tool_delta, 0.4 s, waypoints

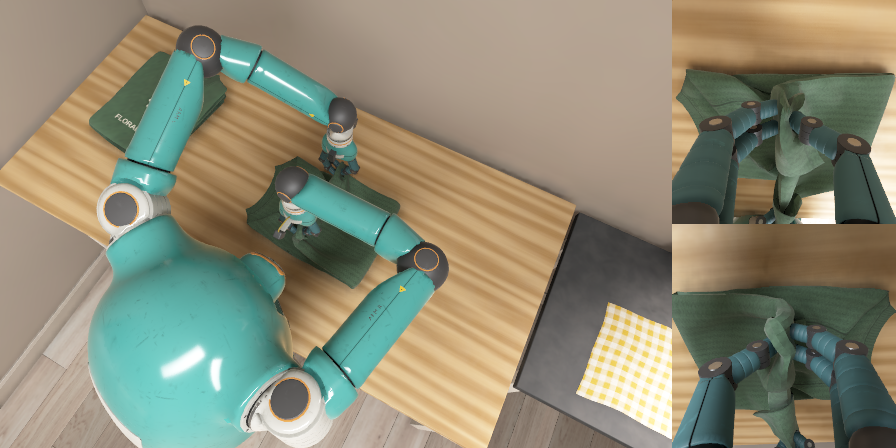R -81 1042 423, 0 100 0, -87 0 50, 3, tips 0 -10 143, 12 11 145, -12 10 145. L 13 1042 591, 0 100 1, 87 0 -50, 5, tips 0 12 143, 12 -11 145, -12 -10 145. Base. Camera 1958, 0 92 39, 100 0 0

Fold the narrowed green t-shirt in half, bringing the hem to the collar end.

R502535530500500500497t500521489i500482492m500483493 L497465530500500500495t500478488i500517493m500518492 B500500500
